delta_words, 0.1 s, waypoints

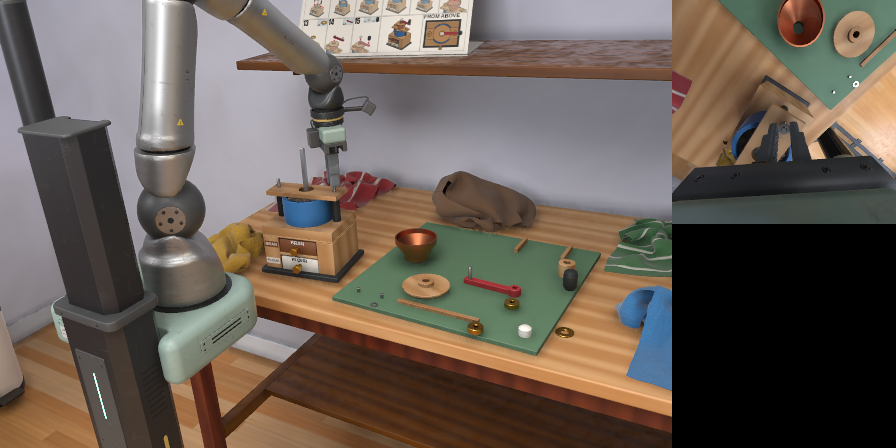R -41 438 1283, 1 100 0, 22 0 -98, 15. Base. Camera 649, -3 39 92, 100 8 0

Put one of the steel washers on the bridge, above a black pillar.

R left 1 down 6 away 1 cw 1 close 4 B500500500
